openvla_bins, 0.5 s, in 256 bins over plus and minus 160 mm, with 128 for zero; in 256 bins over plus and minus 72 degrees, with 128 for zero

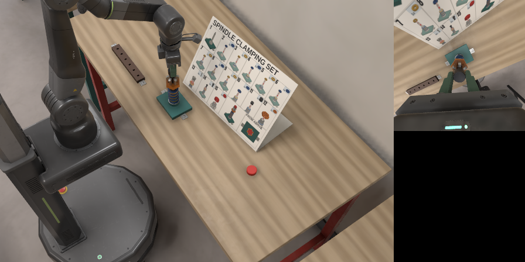R -85 -215 1574, -1 55 84, 18 82 -54, 29. Base. Camera 2249, 0 -55 -83

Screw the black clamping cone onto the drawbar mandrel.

128 131 133 128 128 128 42 128 128 128
